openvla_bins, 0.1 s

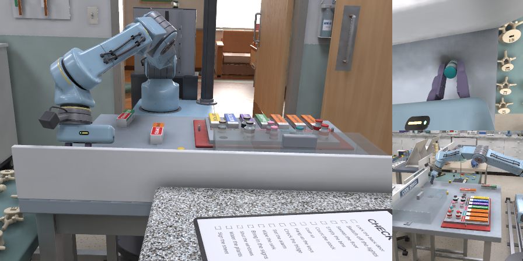R -242 76 732, -1 99 -12, -100 -1 -6, 20. Base. Camera 1189, 3 -95 -30

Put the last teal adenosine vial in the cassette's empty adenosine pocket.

128 120 126 128 128 128 64 128 128 128
